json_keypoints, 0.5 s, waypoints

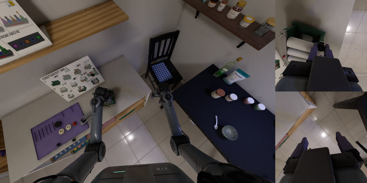R 469 -208 98, 0 0 -100, 0 -100 0, 94. L 461 233 112, 1 0 -100, -93 -37 -1, 25. Base. Camera 216 -3 920, 36 -2 -93, -6 -100 0
{"right": {"points": [468.9, -208.0, 217.6, 468.9, -151.0, 97.6, 468.9, -265.0, 97.6]}, "left": {"points": [459.8, 233.5, 231.5, 440.5, 224.9, 111.3, 481.9, 241.5, 111.7]}, "base": [0.0, 0.0, 0.000]}

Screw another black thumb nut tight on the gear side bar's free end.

{"right": {"points": [468.5, -207.9, 217.4, 468.5, -150.9, 97.4, 468.5, -264.9, 97.4]}, "left": {"points": [460.7, 235.2, 231.4, 448.0, 246.8, 111.2, 473.8, 220.7, 111.6]}, "base": [0.1, 0.1, 0.000]}
